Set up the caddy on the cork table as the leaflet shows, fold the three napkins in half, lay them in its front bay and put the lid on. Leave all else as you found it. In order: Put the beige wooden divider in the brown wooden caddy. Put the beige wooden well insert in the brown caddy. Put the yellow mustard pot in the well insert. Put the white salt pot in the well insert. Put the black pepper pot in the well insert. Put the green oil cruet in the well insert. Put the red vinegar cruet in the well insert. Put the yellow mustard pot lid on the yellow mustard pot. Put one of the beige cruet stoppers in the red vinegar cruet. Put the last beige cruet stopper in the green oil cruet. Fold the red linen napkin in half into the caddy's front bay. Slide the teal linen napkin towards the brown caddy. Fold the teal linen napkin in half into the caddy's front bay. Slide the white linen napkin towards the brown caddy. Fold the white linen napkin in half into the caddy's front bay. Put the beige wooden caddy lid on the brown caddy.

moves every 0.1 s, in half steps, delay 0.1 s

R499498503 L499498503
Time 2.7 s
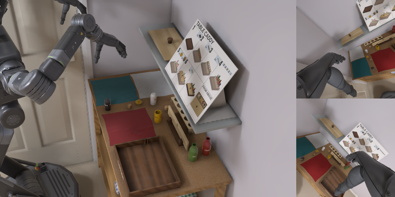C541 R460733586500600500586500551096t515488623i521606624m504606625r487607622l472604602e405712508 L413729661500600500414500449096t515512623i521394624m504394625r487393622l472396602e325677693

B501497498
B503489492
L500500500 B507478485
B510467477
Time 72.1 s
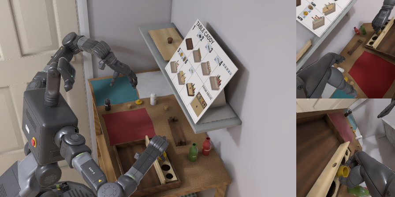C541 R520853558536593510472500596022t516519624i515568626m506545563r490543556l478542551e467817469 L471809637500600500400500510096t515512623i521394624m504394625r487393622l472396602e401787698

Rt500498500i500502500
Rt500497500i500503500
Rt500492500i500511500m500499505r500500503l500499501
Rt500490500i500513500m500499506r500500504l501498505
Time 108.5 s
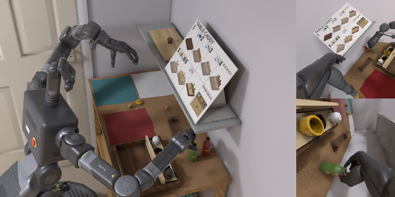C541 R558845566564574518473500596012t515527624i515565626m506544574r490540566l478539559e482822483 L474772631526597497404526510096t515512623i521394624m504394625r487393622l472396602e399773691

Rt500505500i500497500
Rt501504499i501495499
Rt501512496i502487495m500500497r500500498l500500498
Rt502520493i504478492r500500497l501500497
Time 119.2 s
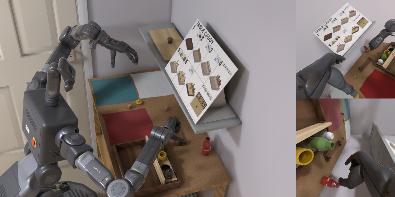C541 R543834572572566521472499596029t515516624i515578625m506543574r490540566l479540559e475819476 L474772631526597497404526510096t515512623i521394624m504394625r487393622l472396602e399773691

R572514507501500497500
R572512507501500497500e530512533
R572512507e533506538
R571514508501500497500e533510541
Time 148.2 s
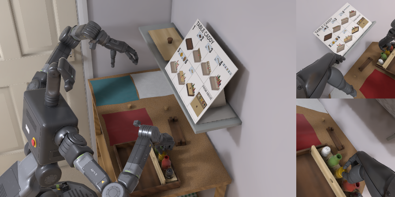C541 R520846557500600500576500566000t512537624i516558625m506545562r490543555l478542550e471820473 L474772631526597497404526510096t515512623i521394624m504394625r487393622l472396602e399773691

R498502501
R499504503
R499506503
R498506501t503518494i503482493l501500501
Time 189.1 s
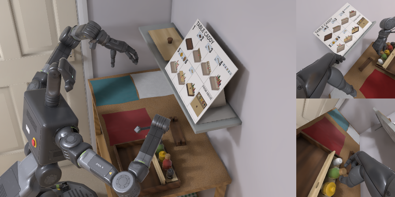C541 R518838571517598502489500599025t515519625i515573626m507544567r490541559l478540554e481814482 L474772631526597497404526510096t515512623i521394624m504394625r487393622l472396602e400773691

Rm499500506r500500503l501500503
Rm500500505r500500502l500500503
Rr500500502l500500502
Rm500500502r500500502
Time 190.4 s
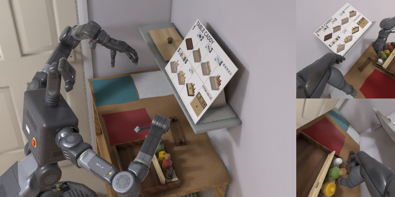C541 R517837570518598502489500599028t515517625i515576626m506543574r490540566l478539560e481814482 L473771631526597497404526510096t515512623i521394624m504394625r487393622l472396602e400773690

R494446499e500478507 L491446496e500464488
R496442500e503472512 L492442498e499460487
R497444502e503472512 L497444502e497458488
R498450501e499470510 L499452503e494458490
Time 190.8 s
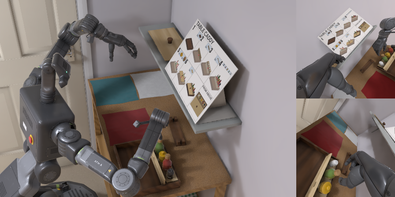C541 R517826570519598502489500599028t515517625i515576626m506543574r490540566l478539560e481809484 L472760630527596498404527510096t515512623i521394624m504394625r487393622l472396602e399765688

R498456501e497468507 L499456503e493458493
R498456501e495466508 L498456501e493458493
R498452501e497466511 L498452501e495456492
R499450503e498468513 L499450503e495456492
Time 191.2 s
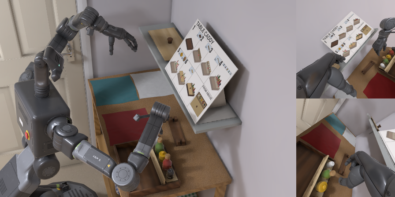C541 R517818570518598502489500599028t515517625i515576626m506543574r490540566l478539560e480804485 L473752630527596498404527510096t515512623i521394624m504394625r487393622l472396602e398759687

R499454503e498472513 L500454504e495458492
R499464503e498478513 L500464504e497464495
R499478503498500501500e497490511 L500480504499500503500e497476499
R498492501e499502510 L499492503
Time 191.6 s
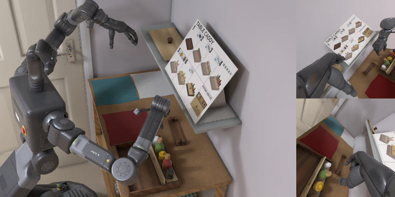C541 R517810570518598502489500599028t515517625i515576626m506543574r490540566l478539560e480798488 L473744631526596497404526510096t515512623i521394624m504394625r487393622l472396602e397749685

L499500503
R498500501500500500500
hold
R496494500
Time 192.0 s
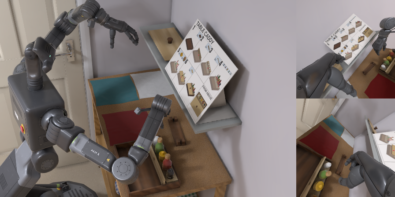C541 R518811571517598501489500599028t515517625i515576626m506543574r490540566l478539560e480799489 L474745631525597497404525510096t515512623i521394624m504394625r487393622l472396602e397749686

B500500499
B497496491
B491488475
B484480456
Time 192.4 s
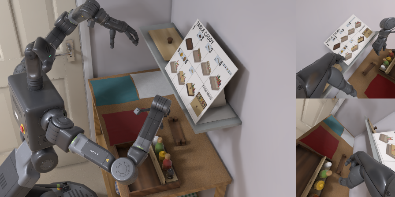C541 R517811566518598500492501600028t515517625i515576626m506543574r490540566l478539560e477799483 L475745628525597496404526512096t515512623i521394624m504394625r487393622l472396602e400749683

L496494486502500499500 B479474442
B476472435
B477473438
B481477449
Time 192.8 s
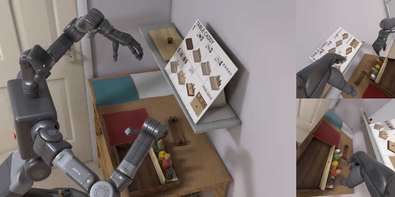C541 R510811525518598498509500600028t515517625i515576626m506543574r490540566l478539560e457799453 L479744593525597493408526529096t515512623i521394624m504394625r487393622l472396602e415749663

B488484465
B495493484
L502500511
hold
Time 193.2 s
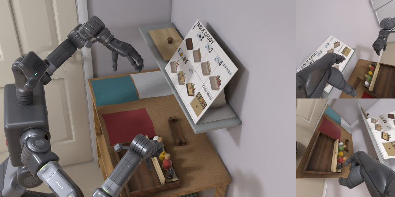C541 R506810511518598497516500599028t515517625i515576626m506543574r490540566l478539560e449799443 L479744581524597491410526535096t515512623i521394624m504394625r487393622l472396602e420749655

hold
hold
hold
hold
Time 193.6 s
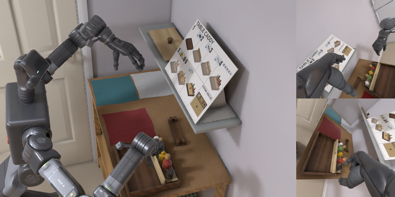C541 R506811512517598497516500599028t515517625i515576626m506543574r490540566l478539560e449799443 L480744582524597491410526535096t515512623i521394624m504394625r487393622l472396602e420749655

hold
hold
hold
hold
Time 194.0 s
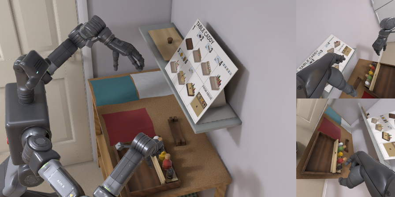C541 R507811513517598497515500599028t515517625i515576626m506543574r490540566l478539560e449799443 L480744583524597491410526535096t515512623i521394624m504394625r487393622l472396602e420749655

hold
Li499500500m500507500r500502500
Li497500500m500533494r500520501l501508504
Li495500500m501555473r501551487l503537506
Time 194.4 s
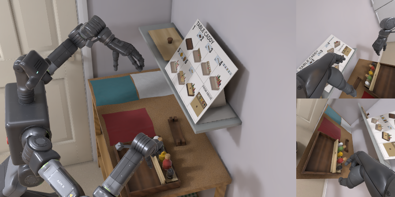C541 R506811512517598497516500599028t515517625i515576626m506543574r490540566l478539560e449799443 L480744582524597491410526535096t515512623i520394624m504406625r487399622l472397603e420749655

Li495500500m502550457r502562457l507561486
Lm502527461r502541448l506553460
Lr502515463l504526456
Lm500502492l500504474
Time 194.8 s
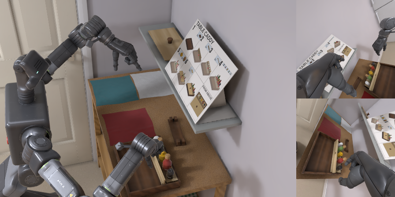C541 R506811513517598497515500599028t515517625i515576626m506543574r490540566l478539560e449799443 L480744582524597491410526535072t515512623i515395624m506456580r490460572l479462571e420749655

Lm500501495r500500498l500500492
Lm500500496r500499496l501500495
R495500510501504502500 L495506510500498500500t500495502i500511502
R489502523502510503500 L492518526498494501500t500489502i500517502l500499497
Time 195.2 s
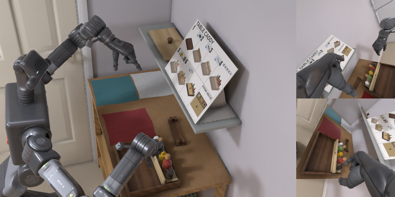C541 R506811513517598497516500599028t515517625i515576626m506543574r490540566l478539560e449799443 L480745583524597491410526534070t515511623i515397624m506456575r490460567l479462561e420749656

R481508542503516505500 L491534546496490505500t500489501i500516501
R476510557504524510500 L488548564494486506500t500488500i500511500
R472514569505528511500 L486558577494484509500t500490500i500511500
R472514572507530512500 L484562581494484509500t500489500i500511500
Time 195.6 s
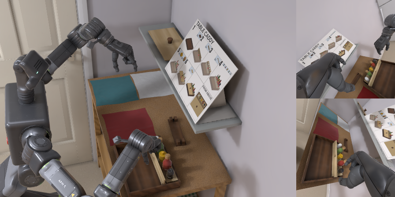C541 R502813523511599497530499595028t515517625i515576626m506543574r490540566l478539560e451800446 L478754593521597490406523526045t515496625i515416626m506456574r490460566l479461560e416756665

R471514570506530510500 L485560578494484509500t500489500i500504500
R471514567507530512500 L485560575495482508500t500490500i500503500
R471514570506530513500 L485560575495482508500t500497500i501507499
R473514571506530513500 L485562578494482509500t501481497i503525495m500500497r500500498l500500498
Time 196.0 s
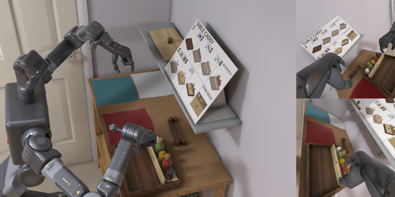C541 R497816536502600500549499587028t515517625i515576626m506543574r490540566l478539560e456803451 L475766608518598488403519514030t515485625i515424625m506456574r490460566l479461560e408765675

R472514572505530511500 L485562575494484509500t500498500i499500500m500501500r499500500l501500500
R474516572506530510500 L487564574494484509500i499492501m500500501r500500501
R474518575508530509500 L487566567495484508500r500500501l500500501
R477518578510528508500 L490570563495484508500
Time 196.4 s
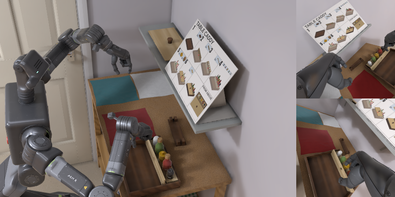C541 R492820550495600504566500576028t515517625i515576626m506543574r490540566l478539560e462806461 L473779623514598485401514502026t515482625i515425625m506456574r490460566l479461560e398774683

R479518579510528508500 L492574555494484506500
R480520581511528507500 L495580548492486505500
R482522584510528505500e527518570 L497586544492486505500
R482522584510528505500e522518573 L496588540492488505500e452534518
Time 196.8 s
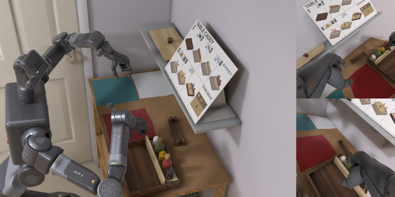C541 R488824565492599511577499564028t515517625i515576626m506543574r490540566l478539560e466809470 L472792631512598482401511493028t515483625i515424625m506456575r490460566l478461560e390780687

R483522586510528505500e521518579 L499590536492488505500
R482522584511528507500 L498588534492488505500
R483524583511526507500 L499592533492486505500
R484524581510526505500 L499590533493486504500
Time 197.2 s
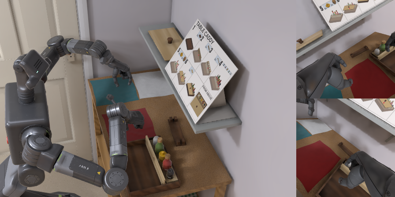C541 R485828582491598520588499548028t515517625i515576626m506543574r490540566l478539560e470813485 L472810639510597477401506484028t515483625i515424625m506456575r490460566l478461560e382787690

R485530575510528505500 L499592529492488503500
R487538569510528505500 L500592526490488504500
R490546560510522505500 L499592522492488505500
R496556550 L501592516493490504500
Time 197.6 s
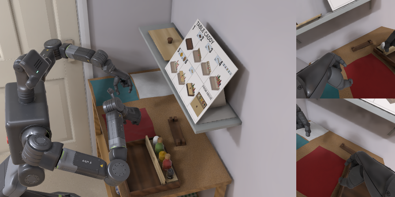C541 R482835597491596528595500532028t515517625i515576626m506543574r490540566l478539560e470818501 L472829645509596472403502476028t515483625i515424625m506456575r490460566l478461560e375793691

R500566538503506501500 L501594506497494502500
R502574529e484530517 L502592499e501522497
R503578524e483528511 L502590492e507522496
R504576518e484528508 L503582489
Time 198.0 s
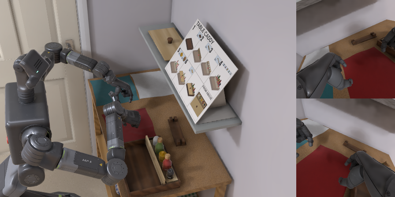C541 R482850606491595530596500528028t515517625i515576626m506543574r490540566l478539560e466826507 L472849646509595470404500472028t515483625i515424625m506456575r490460566l478461560e374798691

R503564512 L502570487
R503548508 L502552492
R500526504 L501530494
L498512497
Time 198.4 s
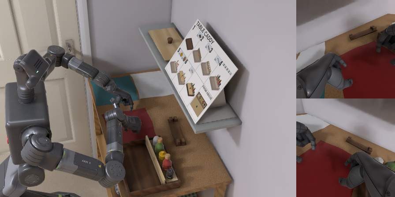C541 R483861608491595530596500528028t515517625i515576626m506543574r490540566l478539560e463830508 L473861645509595470404500472028t515483625i515424625m506456575r490460566l478461560e376803690

R499500498
hold
hold
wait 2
R500498496 L501496497
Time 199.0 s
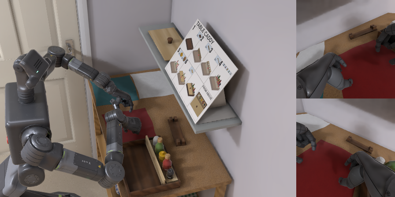C541 R483861608491595530596500528028t515517625i515576626m506543574r490540566l478539560e463831508 L473861645509595470404500472028t515483625i515424625m506456575r490460566l478461560e376803690

R500498493
hold
L500498496
hold
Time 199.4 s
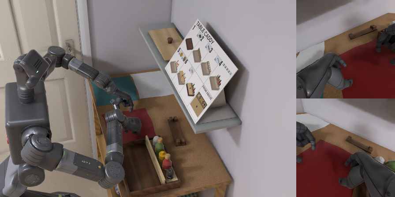C541 R483861607491595530596500528028t515517625i515576626m506543574r490540566l478539560e463831508 L473861645509595470404500472028t515483625i515424625m506456575r490460566l478461560e376803689

hold
R499502498 L499500498
R499506498 L499504498
R499510498 L499510498
R499512498 L499512498
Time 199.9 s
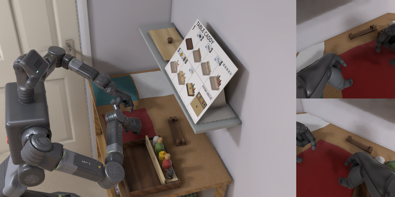C541 R483862608491595530596500528028t515517625i515576626m506543574r490540566l478539560e463831508 L473862644509595470404500472028t515483625i515424625m506456575r490460566l478461560e377804689

R499514498 L500514500
R499514498 L502514499
R499510498 L501510497
R499506498 L500506496
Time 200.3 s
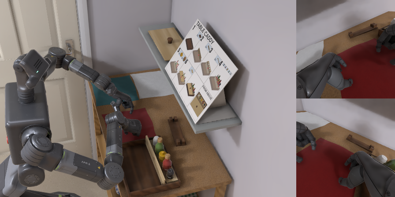C541 R483865608491595530596500528028t515517625i515576626m506543574r490540566l478539560e462832507 L473865645509595470404500472028t515483625i515424625m506456575r490460566l478461560e377805689

hold
R498500497
hold
hold
hold
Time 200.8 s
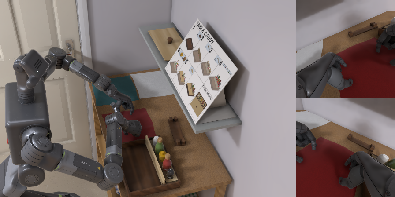C541 R483866607491595530596500528028t515517625i515576626m506543574r490540566l478539560e462833507 L473866644509595470404500472028t515483625i515424625m506456575r490460566l478461560e377805689

R499498498 L499498498
R500500500 L499500498
R500504500 L499502498
R498506501 L500504496
R497504499 L500504496
R497504499 L500504496
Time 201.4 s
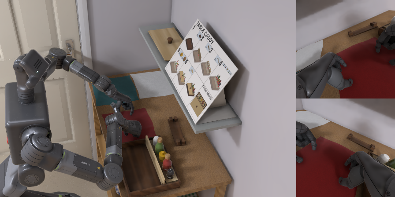C541 R483867608491595530596500528027t515517625i515576626m506543574r490540566l478539560e461833508 L474867644509595470404500472028t515483625i515424625m506456575r490460566l478461560e377805689

L500506496
Rt500501500
L498504497t501499500
Rt501500500
hold
Lt501499500
hold
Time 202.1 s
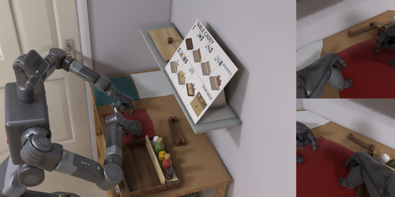C541 R483867608491595530596500528027t515517624i515576626m506543574r490540566l478539560e461833508 L473867644508595470404500472028t514483624i515424625m506456575r490460566l478461560e378806689

Lt502499500
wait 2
R498506501500500500500
R498506501499500503500t501501500 L501506497499500503500
R500506500499500506500 L501506497499500506500
R500506500497500507500t502501499 L501506497499498506500t502499500
Rt500500499 L499506498499498506500
Rt500499500i501501500 Lt499500500
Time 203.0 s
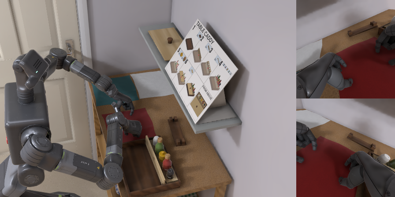C541 R484867608489595529596503528026t516518624i515575625m506543574r490540566l478539560e462833509 L474867644507595470404498472027t516482624i515425625m506456575r490460566l478461560e379805689

Rt499499501 Li499499500
Lt499501500
Li499498501
hold
Ri500502501
hold
R497506499
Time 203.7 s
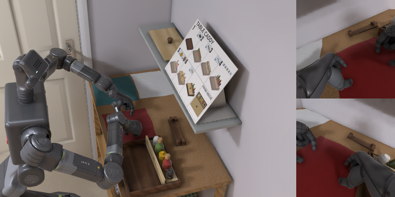C541 R484867608489595528596503527027t515517625i515576625m506543574r490540566l478539560e462833509 L474866644506595469404497472027t515483624i515425626m506456575r490460566l478461560e379805689

R497506499500498504500 Li500497500
Ri500502500
hold
Ri500502500
R497508499499500498500 L496508498500500500500
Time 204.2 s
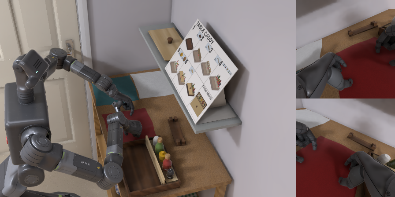C541 R483867608488595529596504528027t515517625i515576625m506543574r490540566l478539560e462833508 L474867644506595469404497472027t515483624i515425625m506456575r490460566l478461560e379805689

R497508499500500496500 L496508498502500499500
L496508498502500499500i499497500
hold
hold
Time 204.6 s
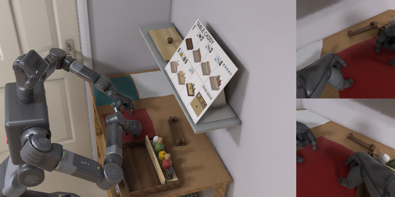C541 R483867608490595529596501528027t515517625i515576625m506543574r490540566l478539560e462833508 L474867644508595470404499472028t515482624i515424625m506456575r490460566l478461560e378806689

hold
hold
Rt500500499 L499508498
Li499497501
hold
hold
R499506498501500502500t500500501
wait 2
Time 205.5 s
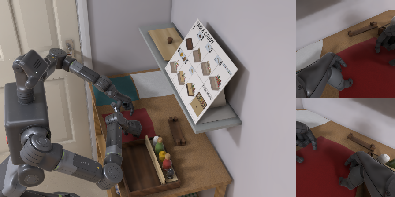C541 R483867608491595529596501528027t515517624i515576625m506543574r490540566l478539560e461833508 L474867644508595470404500472028t515483624i515424626m506456575r490460566l478461560e378806689

Rt500505500i500496500 L499508498499500503500t500495500i500505500
R500506500500498500500t500505500 Li500506500
Ri500495500 L497508499i500506500
R497506499t500506500i500495500 Lt500496500i500507500
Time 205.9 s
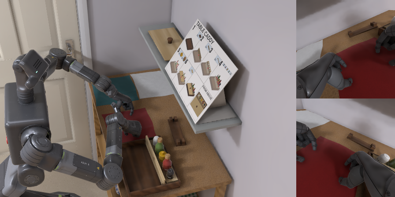C541 R483867608491595530596501528026t515518625i515575625m506543574r490540566l478539560e461833508 L474867644509595470404500472023t515479624i515426626m506456575r490460566l478461560e378806689

Ri500495500 L496508498499500503500t500496500i500507499
R499506498t500507500i500494500 Lt500496500i500508499
Rt500508499i500494500 Lt500496500i501509499
Ri500493499 Lt500496500
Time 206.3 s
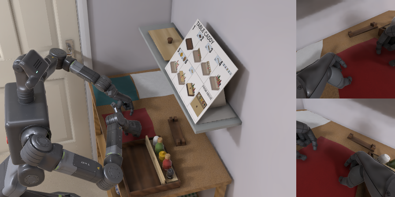C541 R483867608490595529596501529023t515519625i515572626m506543574r490540566l478539560e461833508 L474867644509595470404500472019t515475624i515427626m506456575r490460566l478461560e378806689

Rt500508499i500493499 Lt499496500i500508499
Ri500493500 Lt499496500i500508499
Rt500504500i500494500 Lt499495500
Rt500504500i501493499 Lt500495500i501508500
